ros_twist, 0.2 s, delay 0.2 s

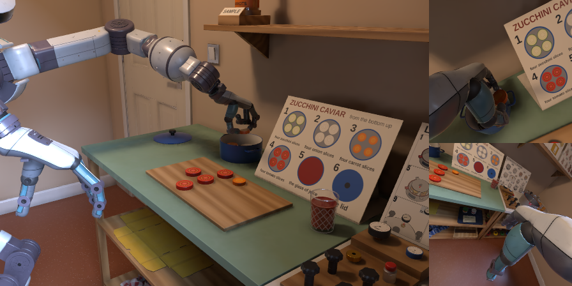R 490 -490 186, 0 0 -100, 100 0 0, 119, tips 21 -14 152, 30 130 154, 6 130 155. L 953 163 125, 14 -12 -98, -87 -48 -6, 21, tips 24 -29 133, 25 -87 135, 9 -54 85. Base. Camera 731 -1199 543, 8 95 -32, 100 -9 0

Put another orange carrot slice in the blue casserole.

right_twist: {linear: {x: 0.000, y: 0.000, z: 0.000}, angular: {x: 0.00, y: 0.00, z: 0.00}}
right_gripper: {position: 0.119}
right_thumb: {thumb_x: 0.000, thumb_y: 0.000, thumb_z: 0.000}
right_index: {index_x: 0.000, index_y: 0.000, index_z: 0.000}
right_middle: {middle_x: 0.000, middle_y: 0.000, middle_z: 0.000}
left_twist: {linear: {x: 0.030, y: 0.056, z: -0.081}, angular: {x: -0.04, y: 0.00, z: 0.25}}
left_gripper: {position: 0.018}
left_thumb: {thumb_x: 0.000, thumb_y: 0.000, thumb_z: 0.000}
left_index: {index_x: 0.000, index_y: 0.000, index_z: 0.000}
left_middle: {middle_x: 0.000, middle_y: 0.000, middle_z: 0.000}
cmd_vel: {linear: {x: 0.000, y: 0.000}, angular: {z: 0.00}}
